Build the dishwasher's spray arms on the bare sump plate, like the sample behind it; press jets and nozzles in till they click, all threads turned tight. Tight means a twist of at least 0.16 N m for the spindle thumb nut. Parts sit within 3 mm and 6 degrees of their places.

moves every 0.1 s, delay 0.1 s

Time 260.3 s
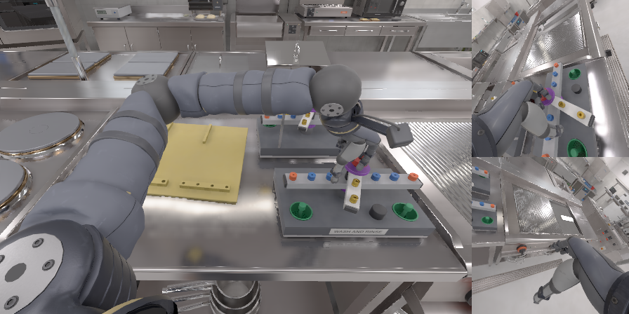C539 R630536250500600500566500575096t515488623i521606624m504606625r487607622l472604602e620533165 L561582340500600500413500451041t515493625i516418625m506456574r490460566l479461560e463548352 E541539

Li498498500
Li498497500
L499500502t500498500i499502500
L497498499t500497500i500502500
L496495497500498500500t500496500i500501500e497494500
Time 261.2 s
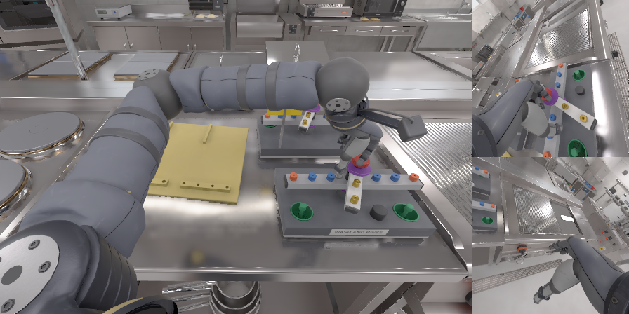C539 R630536250500600500566500575096t515488623i521606624m504606625r487607622l472604602e620533165 L563579341500600500417500444035t515489625i515422625m506456574r490460566l479461560e466545352 E541539

L522501520500487500500t500499500i500498500m501500500r500499500l501500500
L515503515500485500500m500500501r500500501
L507501507500477500500m500500501r500500501l500500501
L502500501500467500500e525490493
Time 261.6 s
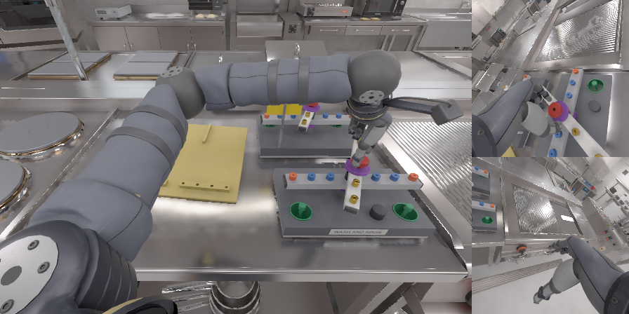C539 R630536250500600500566500575096t515488623i521606624m504606625r487607622l472604602e620533165 L572579349500600499435499424033t515487625i515421625m506456574r490460566l479461560e479543349 E541539

L500499499501462500500
L500499500501461500500
L500501500500461501500e531487486
L500501500500464501500e527475483
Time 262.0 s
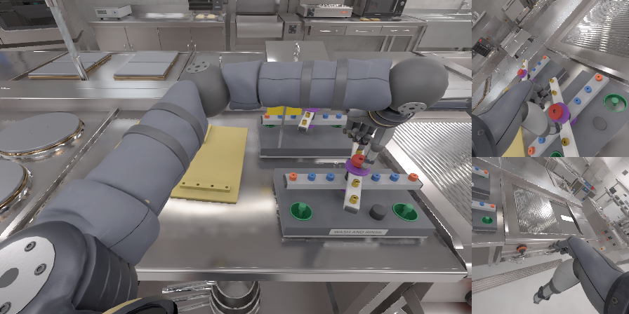C539 R630536250500600500566500575096t515488623i521606624m504606625r487607622l472604602e620533165 L572578349501600499479500402034t515487625i515420625m506456574r490460566l479461560e489540346 E541539

L500498499501478500500
hold
hold
hold
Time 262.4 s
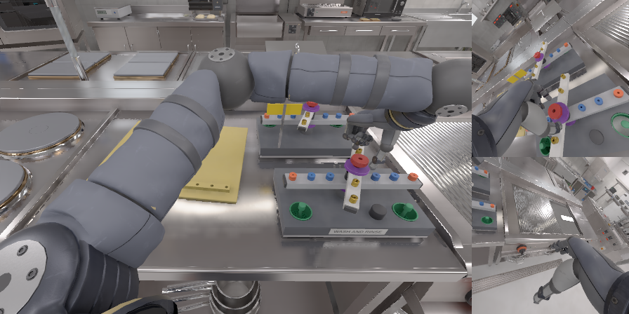C539 R629536250500600500566500575096t515488623i521606624m504606625r487607622l472604602e620533166 L572578349500600500514500401034t515487625i515420625m506456574r490460566l479461560e496534342 E541539

L500501501
hold
hold
L500501500
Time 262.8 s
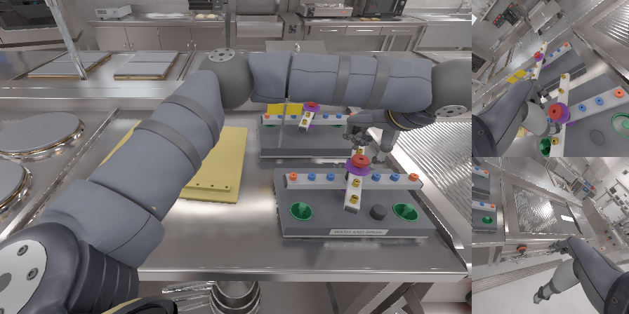C539 R629536250500600500566500575096t515488623i521606624m504606625r487607622l472604602e620533165 L572578349500600500513500401034t515487625i515420625m506456574r490460566l479461560e496534342 E541539

hold
hold
hold
R500500500
